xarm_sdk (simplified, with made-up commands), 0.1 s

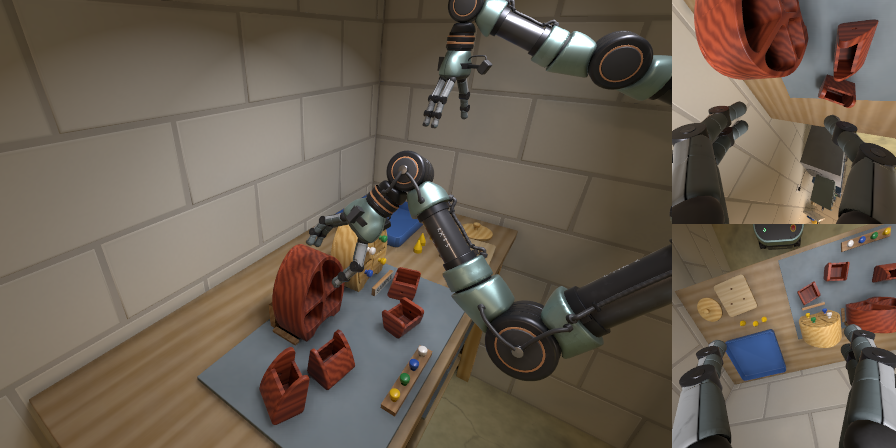R 622 19 1349, 0 0 -100, 0 100 0, 126, tips 0 -75 146, 12 74 147, -12 74 147. L 593 435 1128, 42 48 -77, -91 20 -36, 86, tips 0 54 146, 12 -49 147, -12 -49 147. Base. Camera 146 812 1520, 66 -59 -47, -66 -75 1
right.set_servo_cartesian([622.4, 18.6, 1349.3, -179.9, -0.1, 179.9])
right.set_gripper_position(850)
right.move_thumb(0.0, -74.9, 145.6)
right.move_index(11.5, 73.6, 146.7)
right.move_middle(-11.5, 73.6, 146.7)
left.set_servo_cartesian([593.2, 434.9, 1128.5, -154.8, 31.1, -88.8])
left.set_gripper_position(582)
left.move_thumb(0.0, 54.4, 146.0)
left.move_index(11.5, -48.9, 146.9)
left.move_middle(-11.5, -48.9, 146.9)
base.move(0.0, 0.0, 0.0)

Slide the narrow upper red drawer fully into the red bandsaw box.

right.set_servo_cartesian([622.8, 19.0, 1349.6, -180.0, -0.1, 179.9])
left.set_servo_cartesian([563.6, 425.9, 1089.2, -163.8, 32.0, -88.7])
left.set_gripper_position(524)
left.move_thumb(0.0, 50.9, 146.0)
left.move_index(11.5, -46.4, 146.9)
left.move_middle(-11.5, -46.4, 146.9)
